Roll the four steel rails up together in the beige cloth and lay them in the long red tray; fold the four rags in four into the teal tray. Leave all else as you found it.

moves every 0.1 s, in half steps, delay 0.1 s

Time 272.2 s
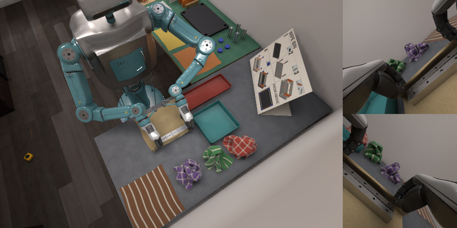C564 R472744327521591464546458422000t516544622i522556624m504556624e377718364 L513744352521591464454541579000t515457622i521445625m504446624e536686442

R494504510485500490500 L494504513485500490500
R494502510484500492500 L493504512485500490500
R494502510487500494500 L495502508488500493500
R497502505495500497500
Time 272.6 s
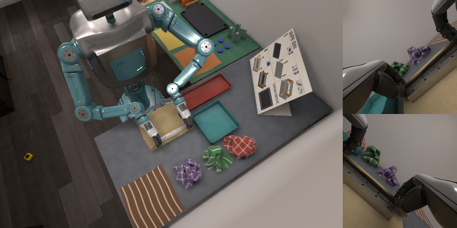C564 R471744329526586455544448427000t516544622i522556624m504556624e374720367 L512744354526586456457551574000t515457622i521445625m504446624e535690444

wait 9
Ri499492498
hold
hold
Ri499492497m500498499
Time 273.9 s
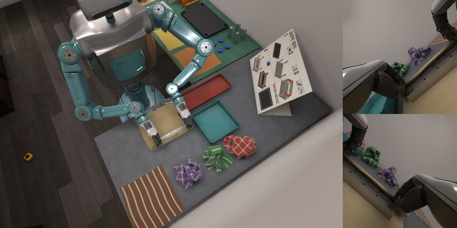C564 R471744329527585454543447427000t516544622i521555625m504556624e374721367 L512744354527585455457553573000t515457622i521445625m504446624e535691444

Rt501509497
hold
Rm500499500
hold
Ri499491497m500498500
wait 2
Rt501510496
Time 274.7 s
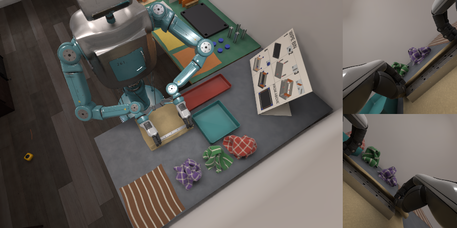C564 R471744329527585454543447427000t516544622i521555625m504555624e374721367 L512744354527585455457553573000t515457622i521445625m504446624e535691444

Rm500498499
R500500500502500501500 L500500500502500501500
R500498500508500505500 L500498500508500505500
R500496500517500511500 L500496500517500511500t501490497
R499496502520500513500t501505499i499494498m500499500 L500494500520500513500t501495499i499506498
R499496502520500513500t500497501i500499500m500502501e513484482 L499496502520500513500t500502501i500501499m500498501
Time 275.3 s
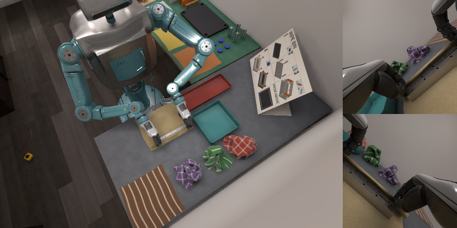C564 R471744330522590462546456423000t516544622i521555625m504554624e376720366 L512744354523590462455544577000t515457623i521445625m504446624e536688444

R500496500520500513500t500493502i500502500m500503501 L499496502520500513500t500507502i500498500m500497502
R498498499520500513500t500491502i500503500m500504501 L500496500520500513500t500508502i500497500m500496502e505472489
R500498500520500510500t500492501 L500496500519500512500t500507501i500496501m500497501
R500496500520500510500i500504500m500503500 L497498501519500512500t500505500i500496500m500496500
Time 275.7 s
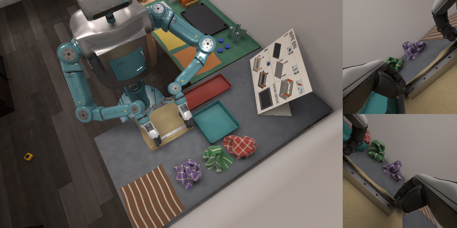C564 R470744330515595474549470418004t515538624i521557625m504557625e378717363 L511744355515595474452530582004t515462624i521443625m504443625e537684442

R499498502519500512500t500497500i500503500m500503500 L499498502517500511500i500497500
R498498503517500511500t500497500i500503500m500503500 L498498503517500511500t500502500m500497500
R497498505515500510500t500496500i500504500m500504500 L498498503516500508500t500504500i500496500m500496500
R497498505514500508500 L497500505516500508500
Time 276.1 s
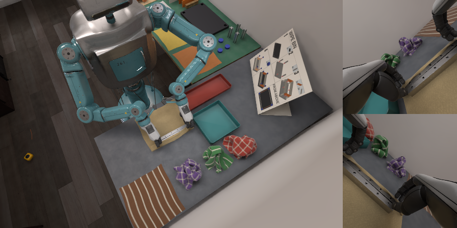C564 R470744331508599487551485415013t515533624i521561625m504561625e382715361 L511743356507599487450515585012t515467624i521440625m504439625e537680441

R498498503514500508500t500495500i500505500m500505500 L497500505515500510500t500506500i500495500m500495500
R498500503515500510500t500497500m500503500 L498498503515500510500t500503500i500497500m500497500
R497500505515500510500t500495500i500505500m500505500 L498498503515500510500t500505500i500495500m500495500e499484490
R498498503514500508500m500504500 L498498503512500507500t500504500i500496500m500496500
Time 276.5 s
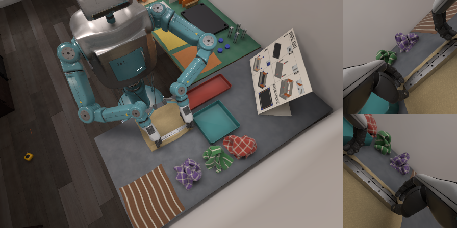C564 R469743333500600500551500414023t515528624i521566625m504566625e385713360 L510743357500600500449500586023t515472624i521435625m504434625e537677438

L498498503507500504500
R499500502 L499500502
hold
hold
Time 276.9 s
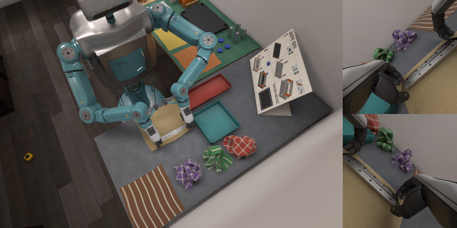C564 R469743333497600504551505414029t515525624i521569625m504569625e386712359 L509743358497600505449495586030t515475624i521431625m504431625e537676438

hold
R501496498505496503500t500496500i500503500m500503500 L501496498503504502500t500503500i500497500m500497500
R503490495508490505500t500497500m500502500 L502490497508508505500
R506486494508486505500t500494500i500506500m500505500 L503488495510508506500t500506500i500494500m500494500
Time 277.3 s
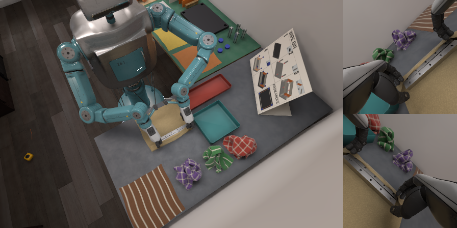C564 R469742333495600507554509416034t515522624i521571625m504571625e387711359 L510742358496600508452491587034t515477624i521429625m504429625e537675437

R505488496510486506500t500498500i500502500m500502500 L503488492511508505500t500502500i500498500m500498500
R510488495512488507500t500494500i500506500m500506500 L500488488511510505500t501506500i500494500m500494500
R517488492513488510500t500498500i500502500m500502500 L500488481513512506500t501502500i500498500m500498500
R526490488514490511500t500493500i500507500m500507500 L498490473516512508500t500507500i500493500m500493500
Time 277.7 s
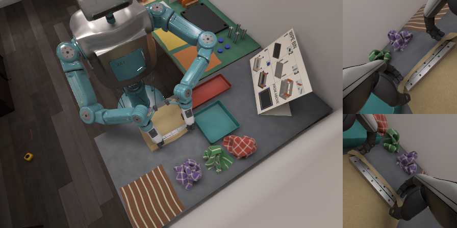C564 R471740332488598514561519423043t515518624i521576625m504576625e392706356 L510740355493598517459482589044t515482624i521424625m504423625e535673434

R532492487515490514500t500498500i500502500m500502500 L496490465521512508500t500502500i500498500m500499500
R533492488515490514500t500493500i500507500m500507500 L494492464521510508500t500507500i500494500m500494500
R531496491514492511500t500494500m500505500 L494496468516510508500t500506500i500495500m500495500
R520508494509494508500 L497510479511508505500
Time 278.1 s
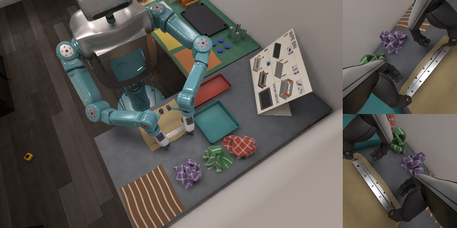C564 R477738330477594525563533430055t515512624i521582625m504582625e404698356 L509738349489594532468466589055t515488624i521418625m504418625e527672425

R511522497i500502500 L497524489
R504532498 L499532497
R500534500500500500500 L500532500
R497526505 L498526503e497506501
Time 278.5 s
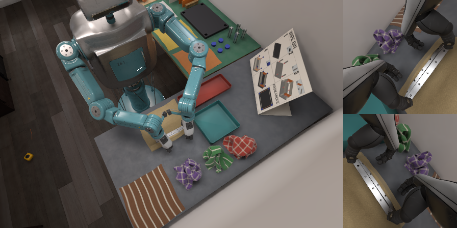C564 R478744330475593526564536432060t515509624i521584625m504584625e406698358 L508744348489593534470464588060t515491624i521416625m504416625e524675422

R495518508 L495518508500500500500
R493508512 L492508514
R490504515 L492504516
R489500517 L490500515
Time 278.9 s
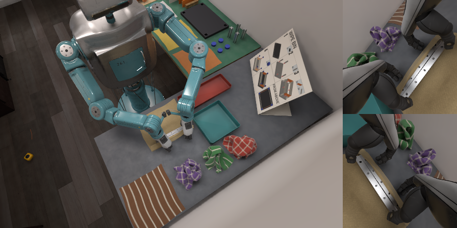C564 R477746332475593526564536432060t515509624i521584625m504584625e405700358 L507746350489593534470464588060t515491624i521416625m504416625e525676423

R489498514 L490498515
R494492510 L494492510
R497488505e494494491 L497488505
R499486502 L498486503
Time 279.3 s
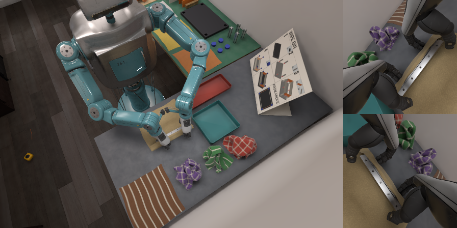C564 R475745335475593526564536432060t515509624i521584625m504584625e402702358 L505745352489593534470464588060t515491624i521416625m504416625e527675425

R499486502 L498486503
R497486505 L497486505
R495488508 L496488507
R494492510 L495490508
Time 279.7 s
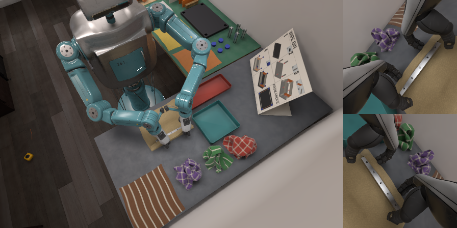C564 R475742336475593526564536432060t515509624i521584625m504584625e401701357 L505742353489593534470464588060t515491624i521416625m504416625e528674426

R494492510 L494492510
R492494514 L492496514
R490498515 L490498515
R489500517 L489500517
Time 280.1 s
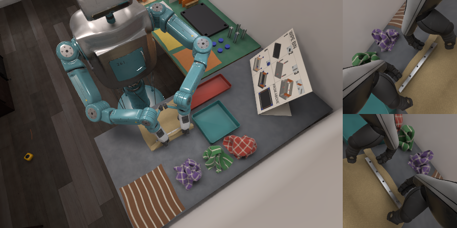C564 R473741338475593526564536432060t515509624i521584625m504584625e399702357 L503741356489593534470464588060t515491624i521416625m504416625e530673428

R488500516e484502495 L489500517
R489500517e482498491 L489500517
R490500515e484498492 L489500517
R489500517e486504496 L488500519
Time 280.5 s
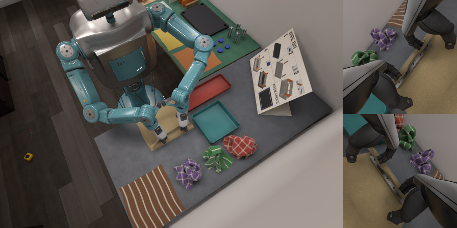C564 R471741342475594526564535432060t515509624i521584625m504584625e396703356 L501741360489593534470464588060t515491624i521416625m504416625e532673430

R488500519 L488500519
R488502519 L487502518
R487502520 L486502519
R487498520 L487498520e506492509
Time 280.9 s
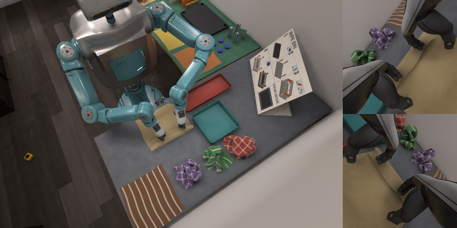C564 R468741345475593526564535432060t515509624i521584625m504584625e394704356 L498741363489593534470464588060t515491624i521416625m504416625e533673431

R488492519 L490490520
R488480519 L489478517
R489472517 L490472515
R495478508 L494478510
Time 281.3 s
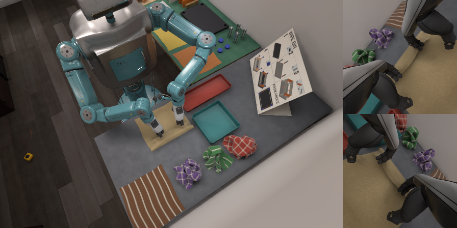C564 R466737350476594526564535432060t515509624i521584625m504584625e392705356 L496737368489593534469464588060t515491624i521416625m504416625e535670433

hold
hold
R500500500
R496500502498500499500t501503500i500497500m500497500 L499500502t500497500i500503500m500503500
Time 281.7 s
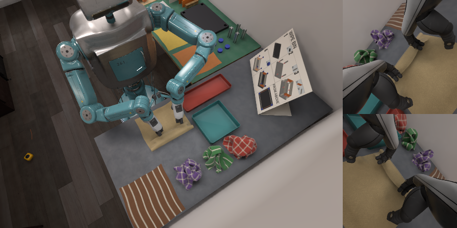C564 R465736350475593526564536432060t515509624i521584625m504584625e392705356 L495736368489593534470464588060t515491624i521416625m504416625e535670434

R484502511494506494500t501505500m500499500 L496504518492494497500t501494500m500502500
R470506521487512490500t500503500i500498500m500498500 L491506537485488493500t500497500i500502500m500502500
R463508529484514488500t500501500i500499500 L489508548482486491500
R463508529484514488500t500505500i500496500m500497500 L489508548482486491500t500495500i500504500m500503500
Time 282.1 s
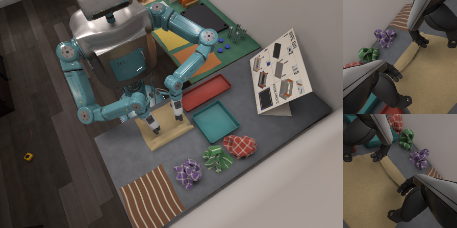C564 R461737353482596521561528426054t515513624i521582625m504582625e387707356 L494737373490596527464472589054t515487624i521418625m504418625e537671437

R464508527486516489500t500501500i500498500m500498500 L489508548482488491500t500498500i500502500e514508527
R464508527485516490500t500504500i500495500m500495500 L488508546482488491500t500496500i500505500m500505500e511510524
R463510529485514490500t500504500i500495500m500495500 L489510545484488492500t500496500i500505500m500505500e507516519
R466514528486510489500m500495500 L487514544484488492500m500505500e503522514
